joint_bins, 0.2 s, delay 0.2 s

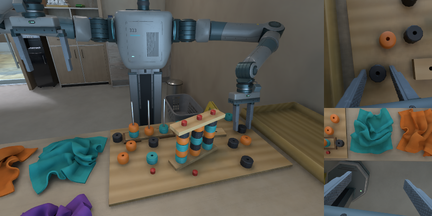R joints 104 68 -77 126 -70 107 -118, 434 -356 313, 0 0 -100, 0 -100 0, 128. L joints 98 76 -121 126 -118 62 -115, 490 433 36, 26 3 -97, 13 -99 0, 56. Torso joints 694. Base. Camera 1102 -14 495, -87 10 -48, 11 99 2

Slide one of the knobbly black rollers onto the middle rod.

128 128 128 128 128 128 128 255 128 128 128 128 128 128 128 112 128 128 128 128
